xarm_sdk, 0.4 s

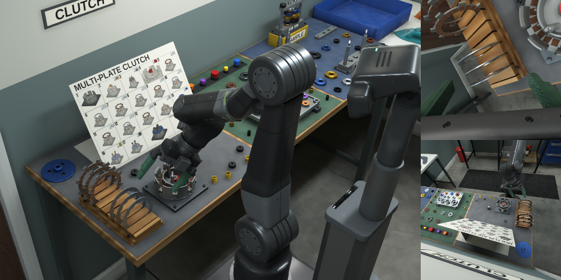R 390 57 998, 29 54 -79, -38 -69 -62, 110. Base. Camera -395 713 1945, 53 -58 -62, -73 -69 2
arm.set_servo_cartesian([389.9, 57.0, 998.2, -141.9, 0.4, -28.8])
arm.set_gripper_position(850)
base.move(0.0, 0.0, 0.0)

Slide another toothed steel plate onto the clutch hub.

arm.set_servo_cartesian([387.7, 102.5, 978.7, -154.7, -17.0, -9.1])
base.move(0.0, -0.1, 0.0)
